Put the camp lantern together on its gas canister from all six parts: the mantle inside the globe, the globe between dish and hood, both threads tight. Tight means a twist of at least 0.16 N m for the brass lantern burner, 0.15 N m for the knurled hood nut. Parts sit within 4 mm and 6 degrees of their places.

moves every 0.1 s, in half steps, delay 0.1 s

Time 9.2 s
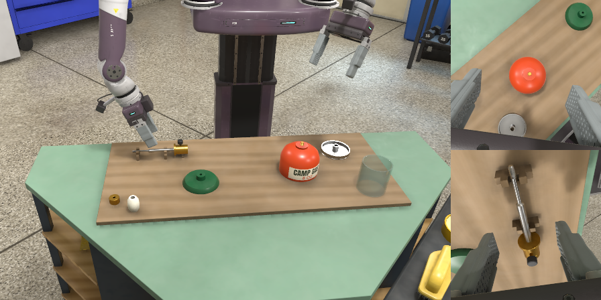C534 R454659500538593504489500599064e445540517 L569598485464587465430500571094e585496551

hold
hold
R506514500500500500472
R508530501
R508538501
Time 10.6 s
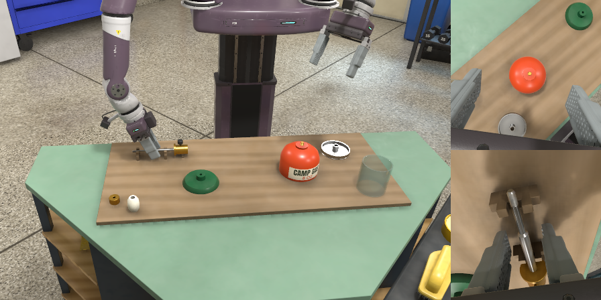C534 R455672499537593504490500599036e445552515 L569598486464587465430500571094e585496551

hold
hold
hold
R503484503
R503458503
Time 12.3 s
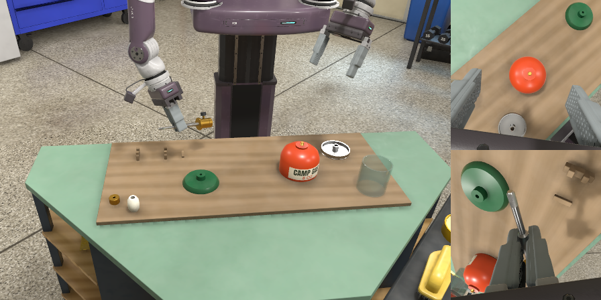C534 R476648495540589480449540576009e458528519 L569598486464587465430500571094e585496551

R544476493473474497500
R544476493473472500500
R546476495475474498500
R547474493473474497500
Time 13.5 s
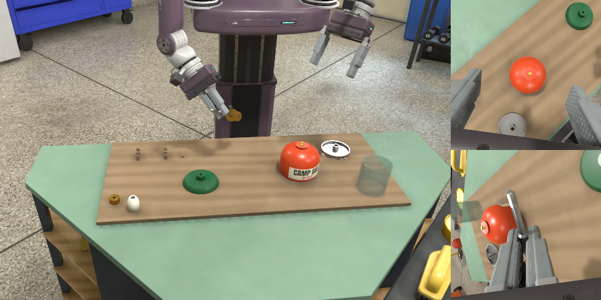C534 R506633489560569461424565498009e474524523 L570598485464587465430500571094e585496551

R546476495475474498500
R547478496475474498500
R546480498475474498500
R546480498475474498500
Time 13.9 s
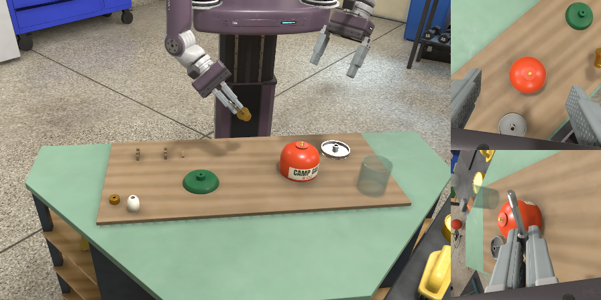C534 R515629487568562461427563474009e478524523 L570598486464587465430500571094e585496551

R546482498475472498500
R546484498473472500500
R546486498473474500500
R546486498475474498500
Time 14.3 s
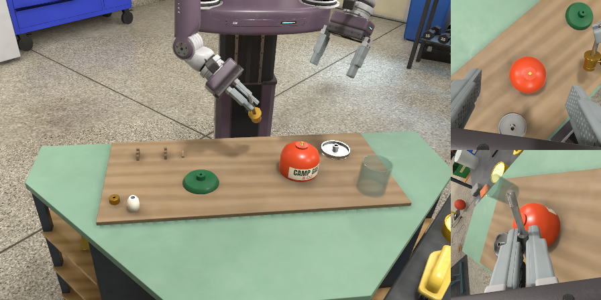C534 R526625486576554464436554445009e484527522 L570598485464587465430500571094e585496551

R546488498475474498500
R547490499475474498500
R547492499475474498500
R547494499473474500500
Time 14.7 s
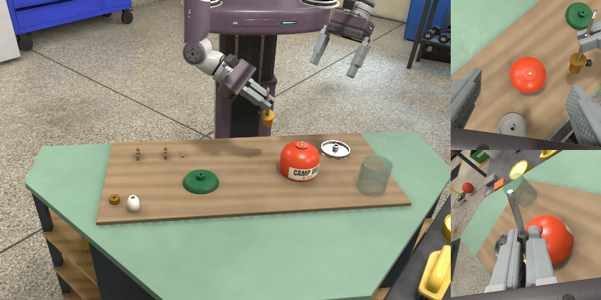C534 R537623485583547470449541424009e489530521 L570598485464587465430500571094e585496551

R546496498473474500500
R547496499475474498500
R547496499475474498500
R546496498473474500500
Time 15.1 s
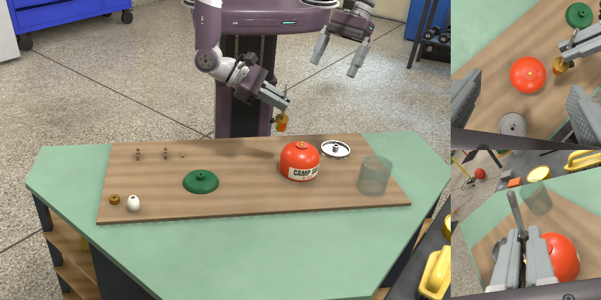C534 R546622484588542477464527411009e493533519 L570598485464587465430500571094e585496551

R546496498473474500500
R544496499476476500500
R538504498479478500500
R528514499483484499500
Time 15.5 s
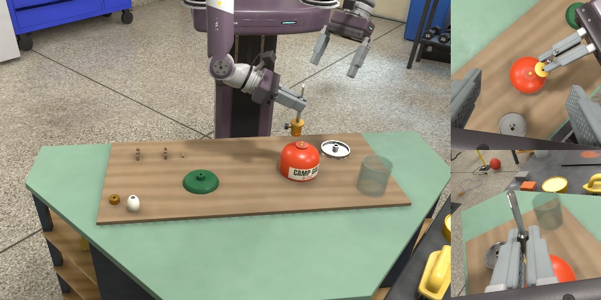C534 R558622483592538488485506401009e500538518 L570598485464587465430500571094e585496551

R515516503489492499500
R504508502
hold
hold
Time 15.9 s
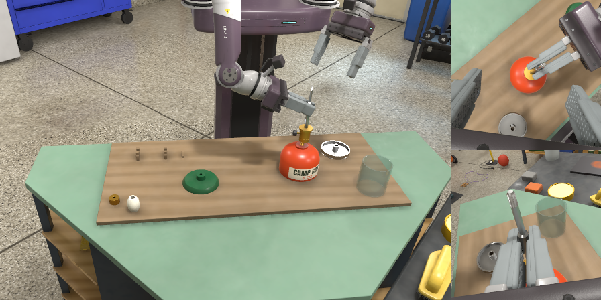C534 R561625483592537491490499400009e501541517 L570598485464587465430500571094e585496551

hold
hold
R497500503
hold
R498500504
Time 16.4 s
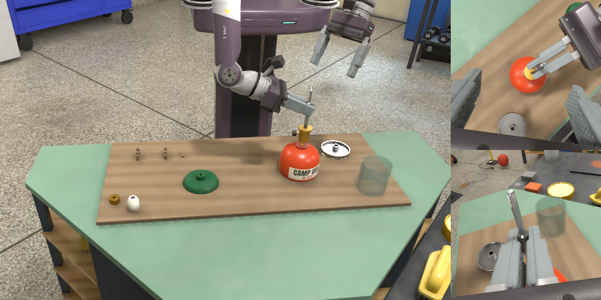C534 R560625483592537491490500400009e501541517 L570598485464587465430500571094e585496551

R498498504
hold
hold
hold
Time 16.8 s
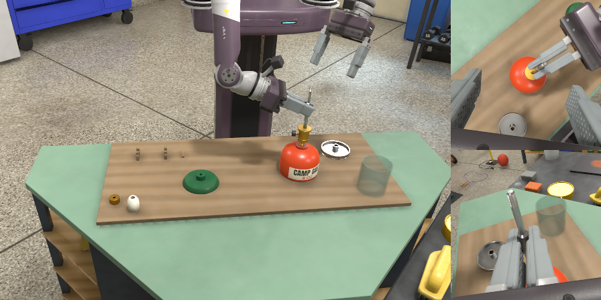C534 R560625483592537491490500400009e501541517 L570598485464587465430500571094e585496551

hold
R498500501
R498502501
R498504501
R500504503
R500506503
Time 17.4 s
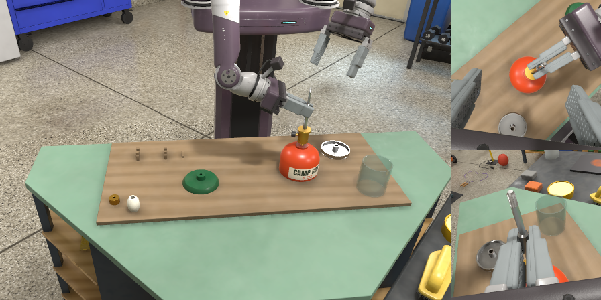C534 R560626483592537491490500400009e501542517 L570598485464587465430500571094e585496551

R500508503
R500496503
hold
hold
